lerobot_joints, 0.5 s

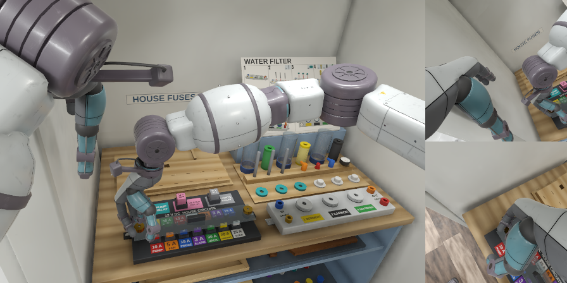R joints 120 2 -103 85 93 -67 63, 618 277 86, -51 -6 -86, 79 36 -49, 39, tips 22 17 145, 22 97 146, 9 54 93. L joints 78 72 -14 134 68 -95 38, 574 361 410, 25 9 -96, -97 9 -24, 119, tips 22 14 152, 30 -130 154, 6 -130 154. Torso joints 454. Base. Camera 132 362 650, 75 -41 -52, -44 -90 7
{"right_j1.pos": 119.8, "right_j2.pos": 2.2, "right_j3.pos": -103.2, "right_j4.pos": 84.6, "right_j5.pos": 93.0, "right_j6.pos": -66.9, "right_j7.pos": 62.5, "right_grip.pos": 32, "right_thumb_x.pos": 21.6, "right_thumb_y.pos": 16.9, "right_thumb_z.pos": 144.9, "right_index_x.pos": 22.1, "right_index_y.pos": 97.5, "right_index_z.pos": 146.5, "right_middle_x.pos": 8.8, "right_middle_y.pos": 54.5, "right_middle_z.pos": 92.6, "left_j1.pos": 78.2, "left_j2.pos": 71.7, "left_j3.pos": -13.9, "left_j4.pos": 134.0, "left_j5.pos": 67.6, "left_j6.pos": -94.7, "left_j7.pos": 38.2, "left_grip.pos": 100, "left_thumb_x.pos": 21.5, "left_thumb_y.pos": 13.7, "left_thumb_z.pos": 151.9, "left_index_x.pos": 29.9, "left_index_y.pos": -129.7, "left_index_z.pos": 153.6, "left_middle_x.pos": 5.8, "left_middle_y.pos": -130.2, "left_middle_z.pos": 154.5, "t1.pos": 454.5, "forward.pos": 0.0, "left.pos": 0.0, "turn_left.pos": 0.0}

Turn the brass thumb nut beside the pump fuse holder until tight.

{"right_j1.pos": 118.7, "right_j2.pos": 4.0, "right_j3.pos": -102.3, "right_j4.pos": 82.3, "right_j5.pos": 93.0, "right_j6.pos": -67.6, "right_j7.pos": 58.4, "right_grip.pos": 33, "right_thumb_x.pos": 21.7, "right_thumb_y.pos": 16.9, "right_thumb_z.pos": 144.9, "right_index_x.pos": 21.5, "right_index_y.pos": 99.1, "right_index_z.pos": 146.4, "right_middle_x.pos": 8.8, "right_middle_y.pos": 54.5, "right_middle_z.pos": 92.6, "left_j1.pos": 77.7, "left_j2.pos": 72.0, "left_j3.pos": -13.6, "left_j4.pos": 133.9, "left_j5.pos": 67.8, "left_j6.pos": -94.3, "left_j7.pos": 38.2, "left_grip.pos": 100, "left_thumb_x.pos": 21.5, "left_thumb_y.pos": 13.7, "left_thumb_z.pos": 151.9, "left_index_x.pos": 29.9, "left_index_y.pos": -129.7, "left_index_z.pos": 153.6, "left_middle_x.pos": 5.8, "left_middle_y.pos": -130.2, "left_middle_z.pos": 154.5, "t1.pos": 454.8, "forward.pos": 0.2, "left.pos": 0.0, "turn_left.pos": 0.0}
